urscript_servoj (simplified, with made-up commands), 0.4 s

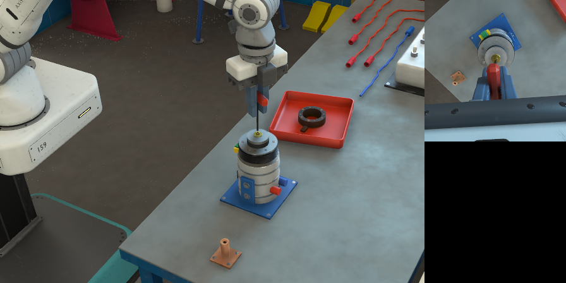R joints -9 36 75 0 69 38, 676 96 228, -1 0 -100, 49 87 -1, 13. Torso joints 376. Camera 1184 -835 971, -44 66 -61, 86 51 -6
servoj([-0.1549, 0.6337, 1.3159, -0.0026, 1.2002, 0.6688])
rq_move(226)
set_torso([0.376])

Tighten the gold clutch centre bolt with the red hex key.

servoj([-0.1592, 0.6368, 1.3116, -0.0066, 1.2028, -0.3170])
rq_move(254)
